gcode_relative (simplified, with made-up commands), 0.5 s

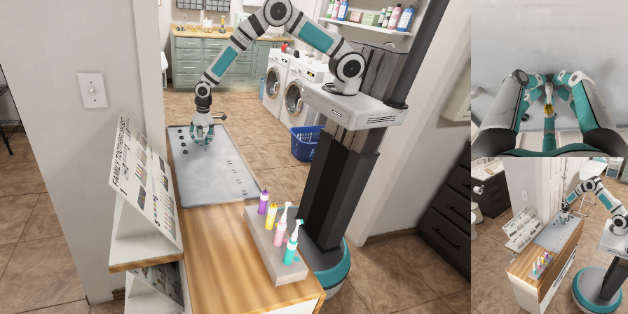R 594 -211 23, 0 0 -100, 89 45 0, 30, tips 0 -23 147, 22 -7 147, 14 19 147, -14 19 146, -22 -7 147. Base. Camera 902 851 632, -35 -77 -53, -93 37 9

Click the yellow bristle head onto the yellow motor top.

G91 G1 X0.0 Y0.0 Z0.0 A0.0 B0.0 C0.0 S14.2
M100 (thumb) 0.0 9.4 -0.1
M100 (index) -10.0 3.8 0.4
M100 (middle) -6.6 -8.5 0.7
M100 (ring) 5.0 -7.0 0.2
M100 (little) 8.8 2.9 0.2
